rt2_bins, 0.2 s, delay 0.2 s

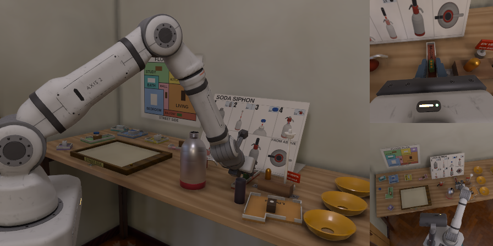R 722 209 38, 63 53 -57, 64 -77 -1, 23. Base. Camera 250 -687 422, 25 94 -21, 97 -26 2

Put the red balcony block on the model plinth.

0 128 128 128 126 127 128 255 128 128 128
